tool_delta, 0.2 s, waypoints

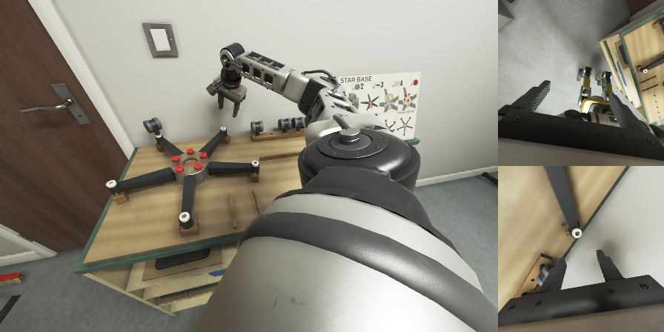R -85 282 655, -18 92 34, -85 -32 41, 57. L -338 -36 -160, 0 100 0, 50 0 87, 110. Base. Head -60 42. Camera 449, 0 67 74, 100 0 0

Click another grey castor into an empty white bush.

R469451511507500462500 L500500500 B500500500 E501500
